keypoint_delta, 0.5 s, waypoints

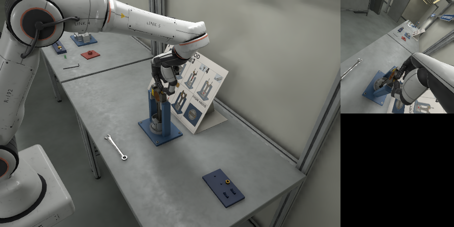R -23 560 850, 0 100 1, -53 0 85, 0, tips 24 51 155, 26 78 156, 9 63 102, -14 59 90, -31 57 82. Base. Camera 778, 0 62 79, 100 0 0

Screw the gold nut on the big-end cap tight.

R500499500t488501500i511501500m500500500r500500499l500500500 B501500500
